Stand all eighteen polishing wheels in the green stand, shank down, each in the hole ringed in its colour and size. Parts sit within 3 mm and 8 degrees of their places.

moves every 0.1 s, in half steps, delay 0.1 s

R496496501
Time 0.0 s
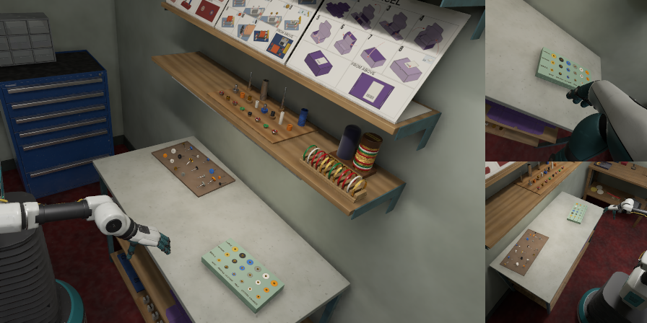C535 R451738447500600500590500544096t515488623i521606624m504606625r487607622l472604602e353678412

Rm500498500
Ri498500500m500481499r500489501l500498501
Ri496500500m500456485r500458494l502476507
Ri495500500m502445462r502437467l506446496
Rm502460457r503450448l507440468
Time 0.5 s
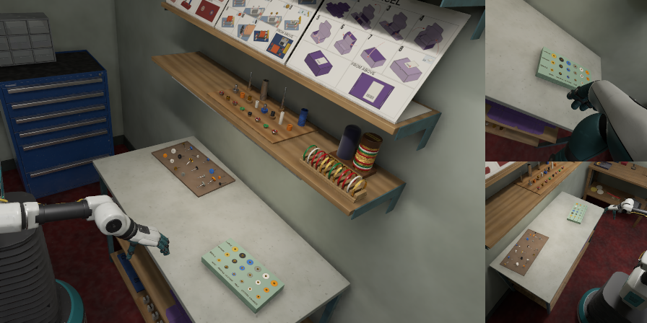C535 R451738447500600500590500544085t515488623i518605624m504571617r487576620l473588608e353678412

Ri498500500m502484470l505463455
Rm501496488l501490465
Rm500499494l500500486
Rt500501500i500499500m500500495r500501495l500501494
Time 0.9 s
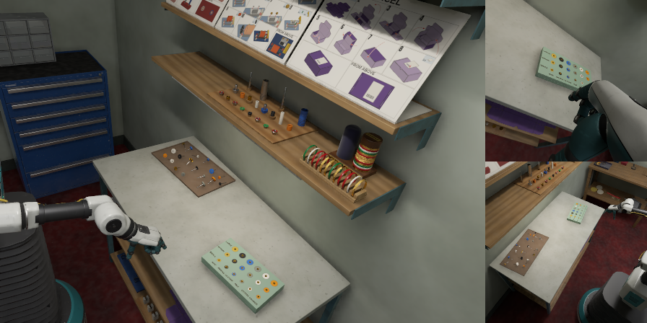C535 R451738447500600500590500544072t515488623i515605624m506544579r490539571l479538566e353678412

R494500493500496498500t500512501i500489501
R492504479499488494500t500515501i500487501
R491514463497476486500t500514501i500485501
R493524455494464481500t500513500i500486500
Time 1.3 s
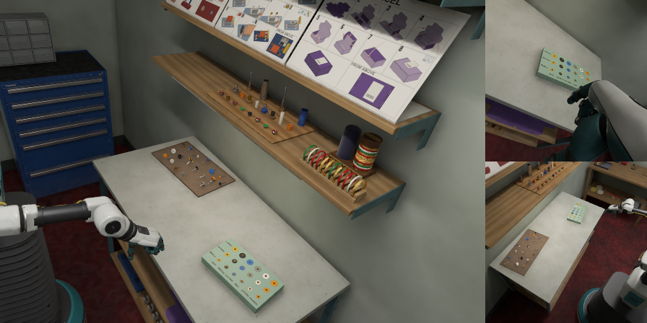C535 R450738445503600500588498548053t515501624i515593625m506544574r490540566l479539560e351685406

R498532462493458477500t500514500i500487500
R507534474493458473500t500513500i500488500
R514534491492462471500t500511500i500495500e515666473
R523534503492464471500t500502500i500495500
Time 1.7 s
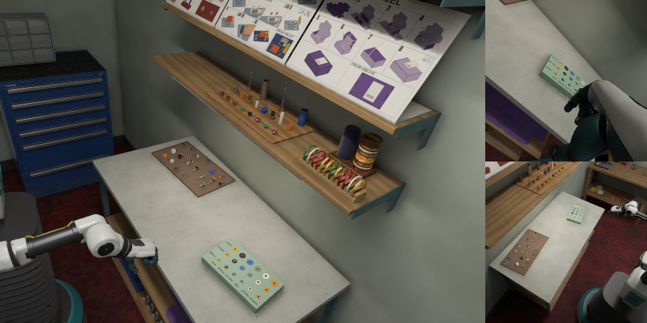C535 R451744438517599498573489568031t515515624i515578625m506544574r490540566l479539560e351705396

R533536514492466471500t500502500
R542536524493470473500t500499500i500499500
R549540539495472475500t500508499i500492499m500500499r500500498l500500499
R556544554493472475500t500503500i500497500m500499500r500500499l501500500
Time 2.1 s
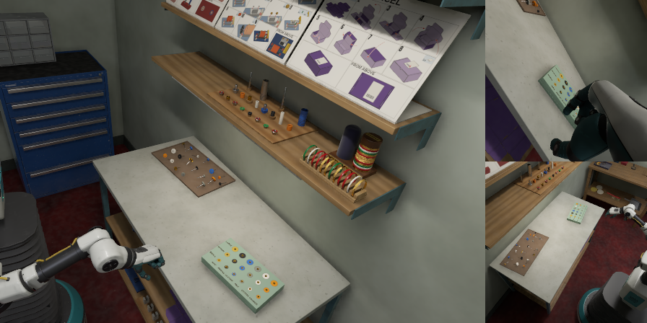C535 R459751440536593500552480583025t515519625i516574625m506544574r490540566l479539560e357735399

R561550571491470477500t501510498i501491498m500500498r500501498l500500499
R559552592491470484500t500498500i500503500m500500501r500500501l500500501
R552550606492470489500i499504501
R540546618491470494500
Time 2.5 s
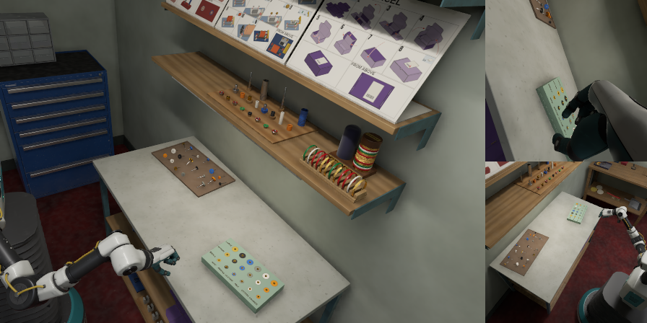C535 R473762455549587505529479593017t515524624i516569625m506543573r490540565l479539559e374759427

R528540621491472496500
R517532625491470498500
R509528627489468498500
R500520631490468500500
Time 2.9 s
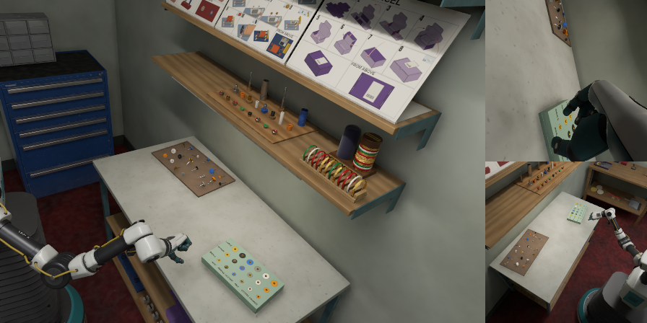C535 R478771479549587510509484598022t515521624i515573626m506543574r490540566l479539560e383761450

R492516632490466500500
R484510632490466500500
R475506629488464500500
R467498629487464498500
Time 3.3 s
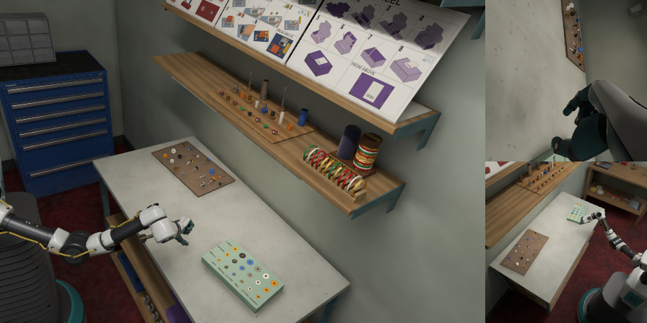C535 R477775505546587515486491599022t515521624i515573626m506543574r490540566l479539560e386757471

R462494626487464498500
R463492601489470498500
R470492573492476500500
R481492538496486499500
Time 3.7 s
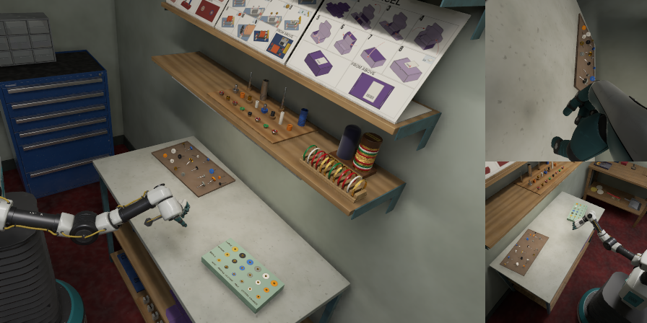C535 R471775528543588518464499593022t515521624i515573626m506543574r490540566l479539560e387751486

R491494516
hold
hold
hold
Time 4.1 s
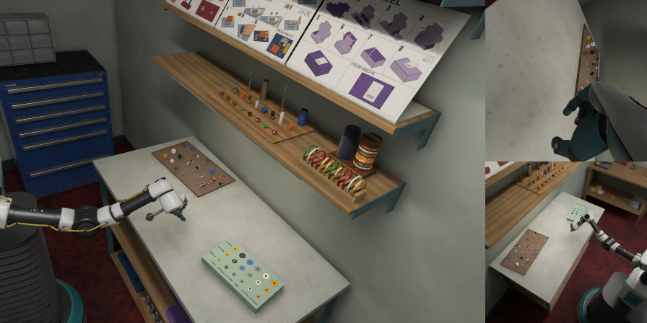C535 R469774531542589519460500592022t515521624i515573626m506543574r490540566l479539560e387750487

hold
R494494501
R492494502
R494494501
hold
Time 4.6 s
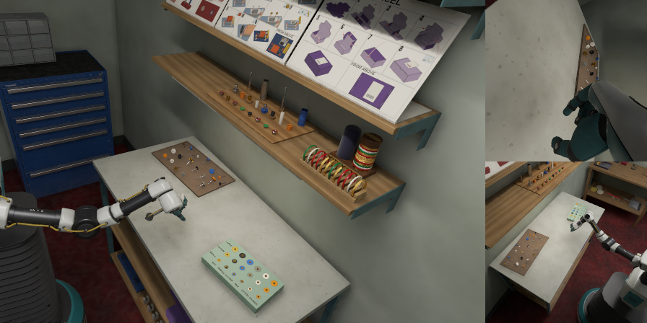C535 R469774531542589519460500592022t515521624i515573626m506543574r490540566l479539560e386751487

hold
hold
B501500501
B504500506
B510500515
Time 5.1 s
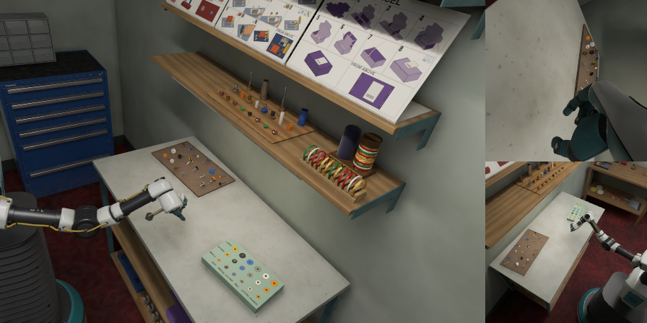C535 R469774532542589519460500591022t515521624i515573626m506543574r490540566l479539560e387750488

B518499526
B525499536
B531500545
B536500553
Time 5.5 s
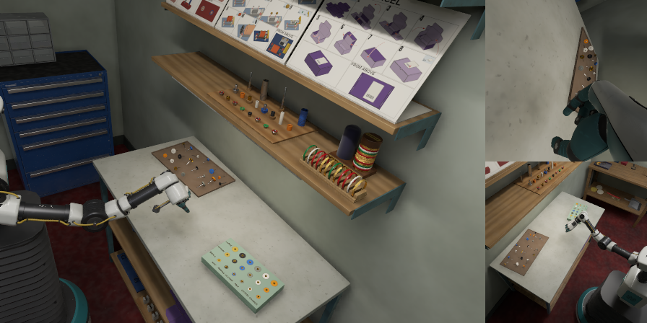C535 R473774551541589523452499588022t515521624i515573626m506543574r490540566l479539560e397750504

B539500558
B542501563
R496496499 B544501564
B544501565
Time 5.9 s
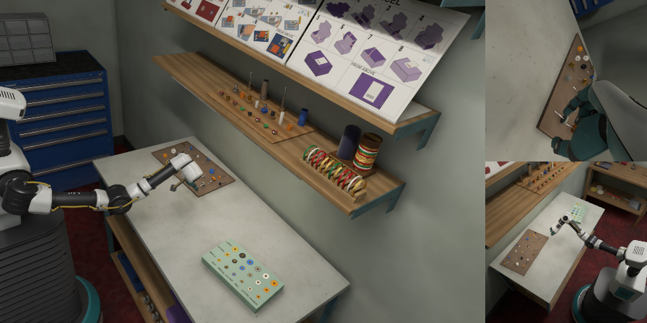C535 R477774593536589529437500578022t515521624i515573626m506543574r490540566l479539560e410750533

B543500563
B540500560
B537500555
B533500549
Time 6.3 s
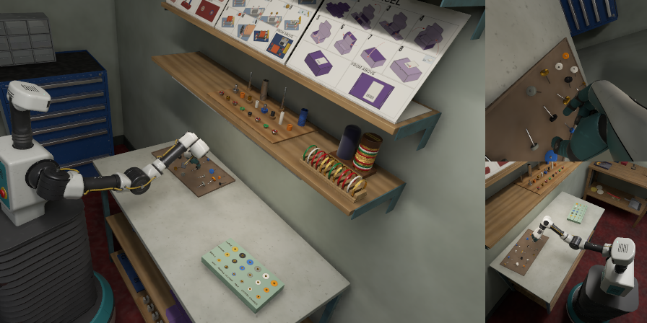C535 R474774631531589535426500567022t515521624i515573626m506543574r490540566l479539560e417750556

B528500540
B522500531
B514500521
B507500511
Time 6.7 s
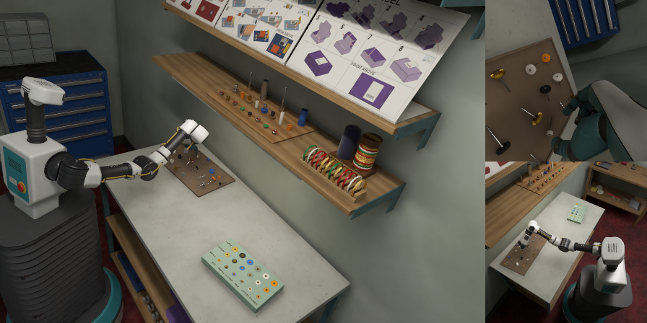C535 R467774660526589538418500557022t515521624i515573626m506543574r490540566l479539560e420751579

hold
hold
hold
hold
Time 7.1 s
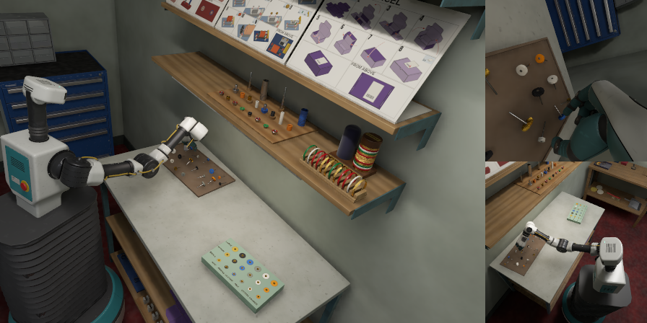C535 R466774663526589539417500555022t515521624i515573626m506543574r490540566l479539560e420751582

hold
hold
hold
R497516496
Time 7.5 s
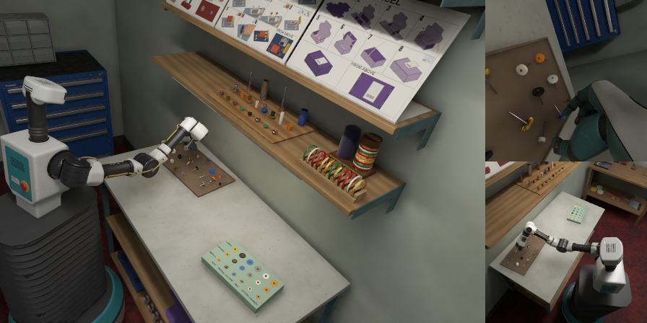C535 R466774664525589539417500555022t515521624i515573626m506543574r490540566l479539560e420750582

R497538496
R497562496
R498570498
R496566499502500498500
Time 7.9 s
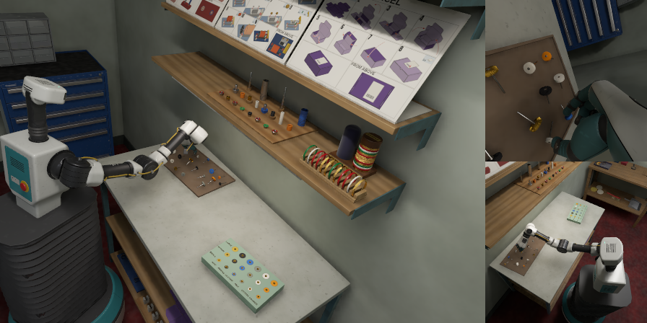C535 R466783663525589539417500555022t515521624i515573626m506543574r490540566l479539560e419755581

R496552499
R496532499
R497518496
R498504498500500500500
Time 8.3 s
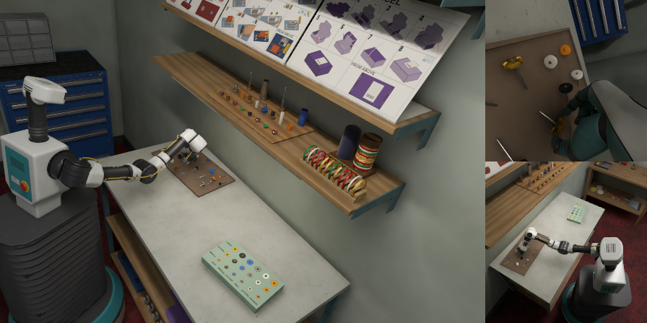C535 R466793663526588539417500555022t515521624i515573626m506543574r490540566l479539560e418758580

R498500498
hold
hold
hold
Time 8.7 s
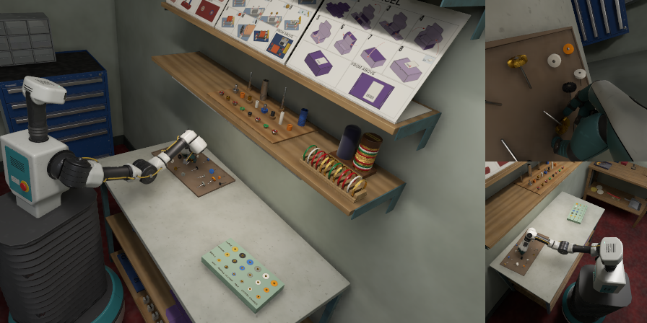C535 R466794663526588539417500555022t515521624i515573626m506543574r490540566l479539560e418758580

Rt500505501i500494500
hold
Rt500505500i500493500
Rt500506500i500493500
Rt500506500i500493500
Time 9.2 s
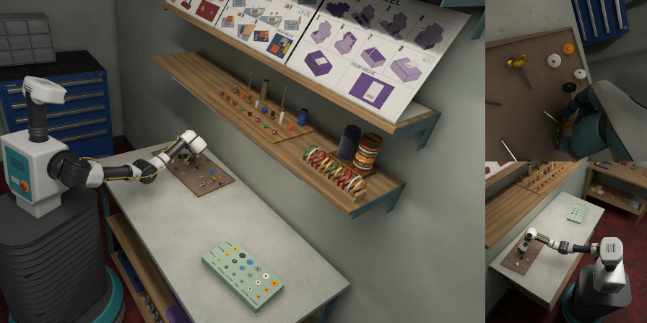C535 R466794663526588539417500555013t515526625i515566626m506543574r490540566l479539560e418758580

Rt500503499i500496499l500500499
Rt500505498i501494498m500500497r500501498l500500498
Rr500500497l501500497
R497486495t500509498i501492498m500500497r500500497
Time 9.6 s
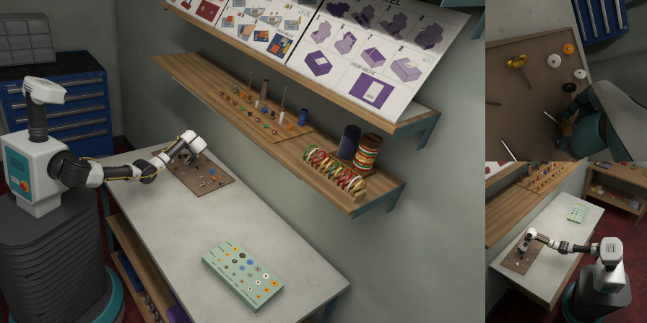C535 R466794663526588539417500555013t515526625i515565626m506544572r490540564l479539558e418758580

R500468490498504500500m500500497r500500497l501500497
R510456469496512499500
R525452442493526497500t501508499m500500497r500501498l500501498
R539460412489538496500
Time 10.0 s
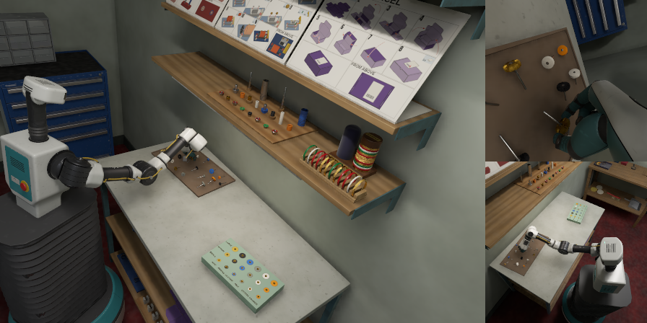C535 R469787658530589535421502562012t515527625i515565626m506544569r490540561l479540555e419761576

R548464394487546495500
R552470383484550493500
R552476381486552493500
R549478380486552493500
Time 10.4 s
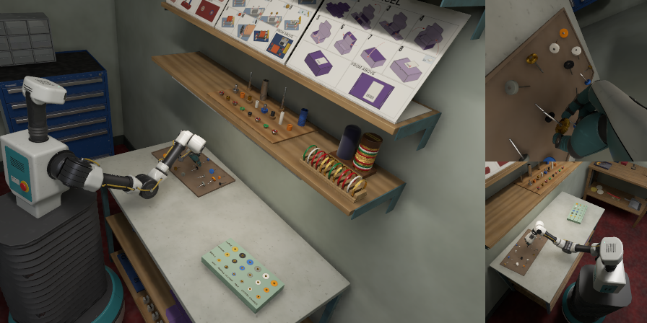C535 R479781635542590515446511583012t515527625i515565626m506544568r490541561l479540555e423771563

R547482380486552493500
R547482378486554491500
R547486378486554491500
R547486378488554490500
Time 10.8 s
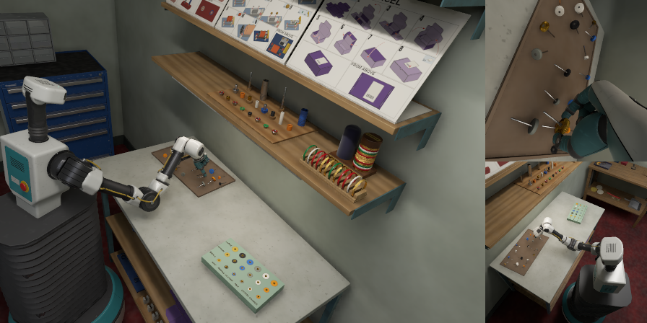C535 R489779611548587491480521596012t515527625i515565626m506544568r490541561l479540555e428775548

R546488376487554488500
R546488376487554486500
R545488377487554486500
R545490377489554486500
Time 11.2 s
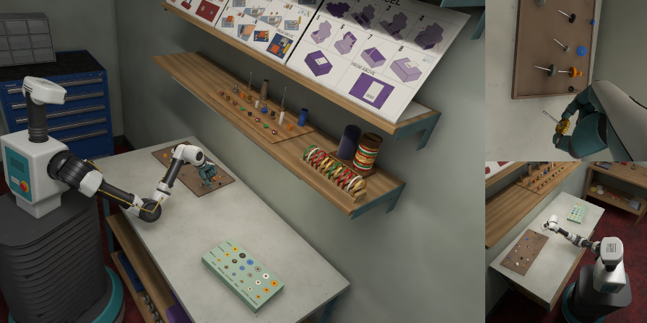C535 R499777585547582466517529594012t515527625i515565626m506544568r490541561l479540555e433774531

R544492375489556484500
R544492375488556482500
R544492375490556480500
R544494375489556478500
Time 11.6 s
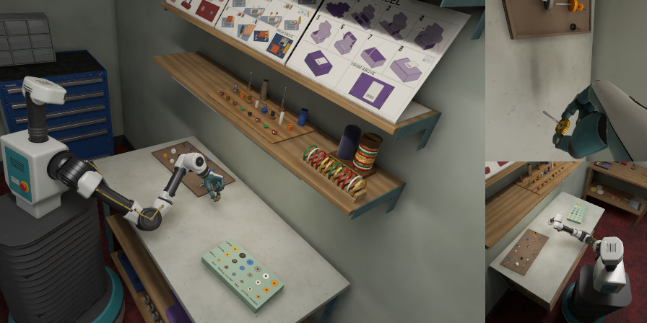C535 R508776560539574445554531578012t515527625i515565626m506544568r490541561l479540555e436769513

R546496372489554478500
R546498374489554478500
R546498374491554475500
R544500375491554473500
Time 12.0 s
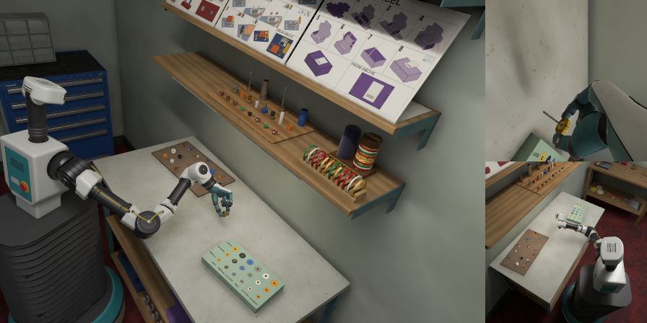C535 R516776538527566430580526555012t515527625i515565626m506544568r490541561l479540555e437763501

R546502372490554471500
R548506372492556471500
R548512374492554469500
R539518392493546473500
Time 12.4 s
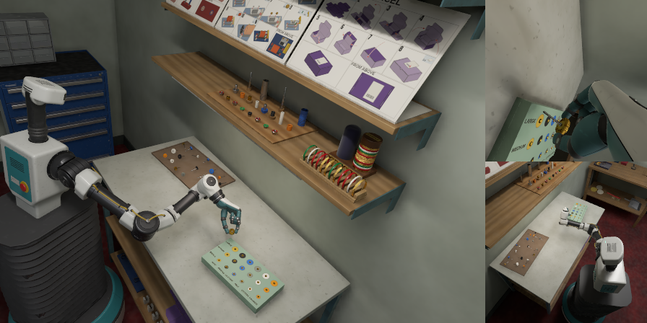C535 R527777510508557418598508515012t515527625i515565626m506544568r490541561l479540555e437758496

R528524425494530481500
R512520459496516489500
hold
R497500496
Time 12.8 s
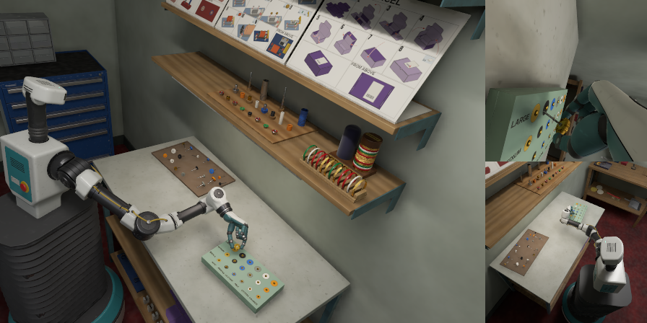C535 R531781499500554416600499500012t515527625i515565626m506544568r490541561l479540555e437762499

hold
hold
hold
R493498495500500498500
R490500492
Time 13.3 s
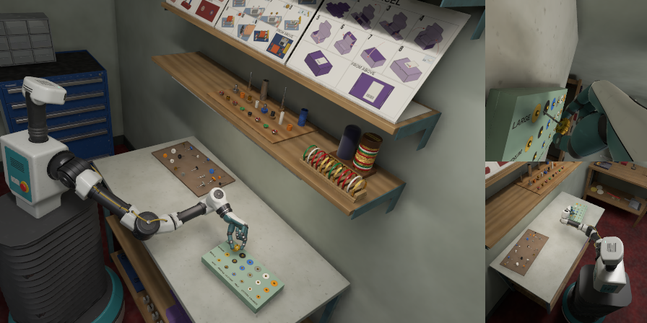C535 R531781499501554416600499501012t515527625i515565626m506544568r490541561l479540555e437762499

R490502490
R493504493500500498500
R494506499
R495508503
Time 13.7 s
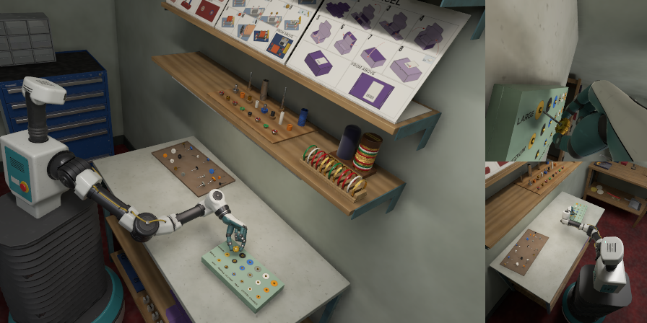C535 R530782498501554416600498501012t515527625i515565626m506544568r490541561l479540555e436761496

R496504503
R496498503
R497492505
R495490507
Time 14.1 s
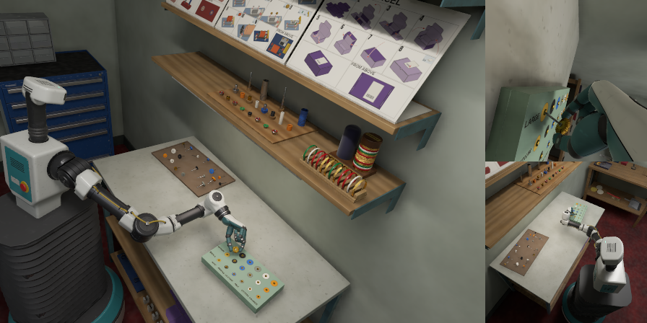C535 R530784498502554416600498501012t515527625i515565626m506544568r490541561l479540555e436762497

R496488509
R496490509
R496490511
R496490511
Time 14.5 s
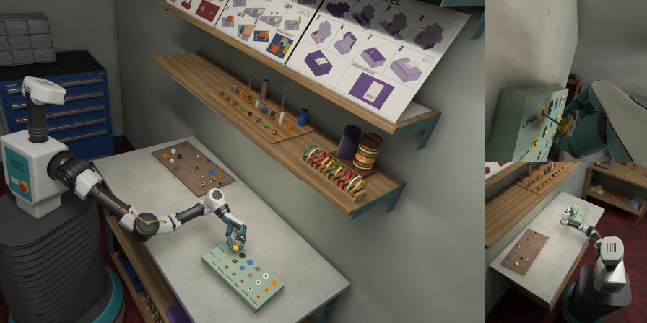C535 R529782500502554416600498501012t515527625i515565626m506544568r490541561l479540555e436763499

R496490511
R496490511
R496492511
R496492511
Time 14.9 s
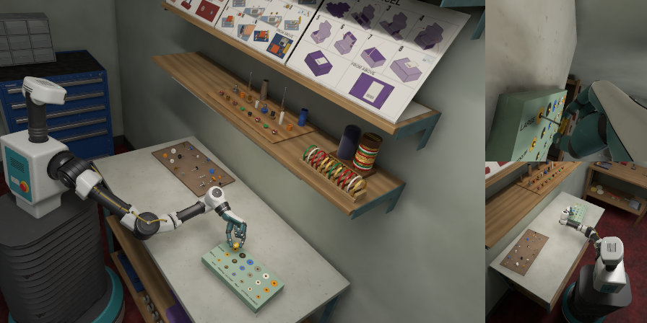C535 R529782502502554416600498501012t515527625i515565626m506544568r490541561l479540555e436764501

R496492511
R498494509
R497498505
R498502500
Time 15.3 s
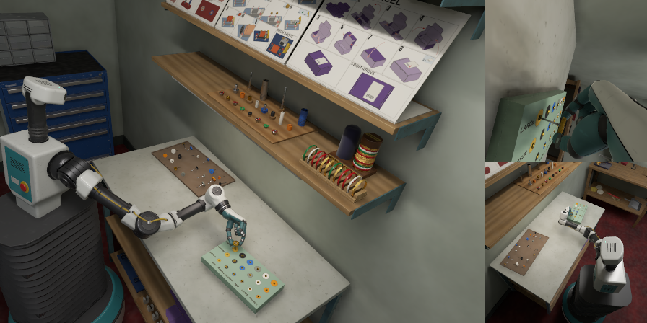C535 R529781505502554416600498500012t515527625i515565626m506544568r490541561l479540555e436765505

R496506499
R496508499
R496508499
R498508498
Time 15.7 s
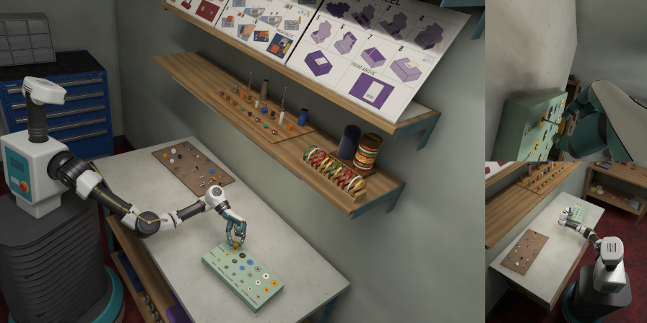C535 R529783505502554416600498501012t515527625i515565626m506544568r490541561l479540555e436766505

R498510498
R496508501
R496504501
hold
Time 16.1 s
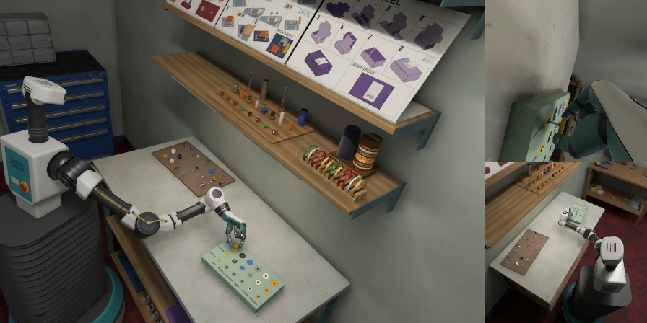C535 R529785505502554416600498501012t515527625i515565626m506544568r490541561l479540555e435767505

hold
Rt501506499i501494499r500500499
R498494498t500502500i500498500
R498492498t500499500i500501500r500500501
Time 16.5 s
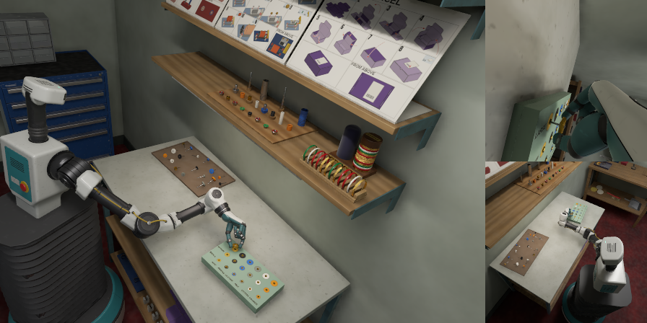C535 R529785505502554416600498501013t515527625i515565626m506544568r491541560l479540555e435767505

R496488499t500497500i500503500r500500501
R493474506502498502500t500495500i500505500
R488462521505492503500t500493499i500508499m500500502r500500502l500500502
R475462560511476512500t500496499i500505499m500500505l500499504
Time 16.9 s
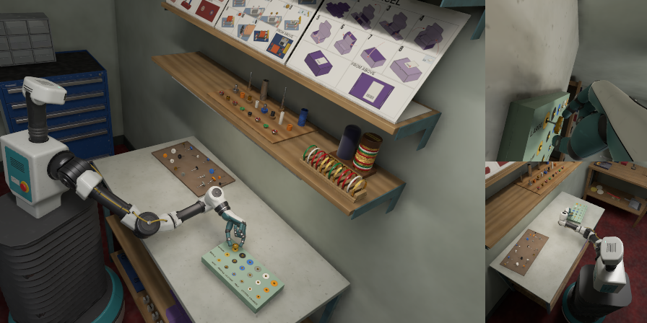C535 R529782507503555417600499503020t515522625i515571626m506544568r491541561l479540555e436766504

R461476598515460522500m500500505r500499503
R452486624518450529500t501501500m500500504r499500502
R449492631520448531500r499500502l500500501
R449496633520446531500i500499500r500500502l500500501
